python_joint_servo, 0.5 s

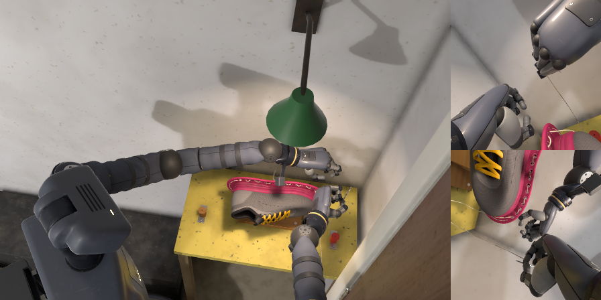R joints 92 32 -110 89 -3 -30 26, 740 -91 295, 93 -21 -31, 23 97 2, 0, tips 16 39 106, 19 50 108, 6 44 69, -10 41 61, -21 40 55. L joints 55 10 -40 61 48 -33 -7, 774 11 240, 44 -34 -83, -72 43 -55, 5, tips 17 -33 106, 18 -62 108, 6 -43 74, -10 -40 66, -22 -39 59. Torso joints 767. Base. Camera 119 -448 1487, 28 47 -83, 87 -50 1
right.servo_j([1.599, 0.562, -1.916, 1.551, -0.059, -0.524, 0.455])
right.gripper.move(0.000)
right.move_thumb(0.016, 0.039, 0.106)
right.move_index(0.019, 0.050, 0.108)
right.move_middle(0.006, 0.044, 0.069)
right.move_ring(-0.010, 0.041, 0.061)
right.move_little(-0.021, 0.040, 0.055)
left.servo_j([0.964, 0.177, -0.702, 1.063, 0.836, -0.570, -0.117])
left.gripper.move(0.005)
left.move_thumb(0.017, -0.033, 0.106)
left.move_index(0.018, -0.062, 0.108)
left.move_middle(0.006, -0.043, 0.074)
left.move_ring(-0.010, -0.040, 0.066)
left.move_little(-0.022, -0.039, 0.059)
torso.move(0.767)
base.move(0.000, 0.000, 0.000)

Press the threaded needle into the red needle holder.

right.servo_j([1.604, 0.547, -1.933, 1.528, -0.037, -0.512, 0.442])
right.move_thumb(0.018, 0.043, 0.104)
right.move_index(0.020, 0.046, 0.105)
left.servo_j([0.964, 0.177, -0.702, 1.062, 0.838, -0.569, -0.119])
left.move_thumb(0.018, -0.033, 0.106)
left.move_index(0.018, -0.061, 0.108)
left.move_middle(0.006, -0.044, 0.074)
left.move_little(-0.021, -0.039, 0.059)
